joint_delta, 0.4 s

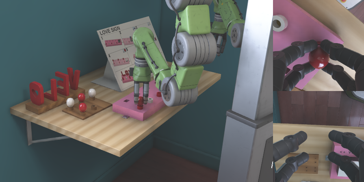R joints 33 -24 80 58 117 151 -26, 405 -408 175, 0 0 -100, -35 94 0, 30, tips 18 -23 146, 18 23 147, -18 23 146, -18 -23 147. L joints -18 -20 29 104 118 150 96, 366 105 73, 0 0 -100, -77 64 0, 3, tips 19 10 146, 18 -9 146, -18 -11 146, -18 12 146. Torso joints 767. Base. Camera -692 1073 732, 68 -61 -40, -65 -76 4

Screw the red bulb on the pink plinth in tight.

R499501499500500500501499i500500500m500501500r500500500 L501449591438539452006497t499496498i500507497m500509496r500490496 B500500500
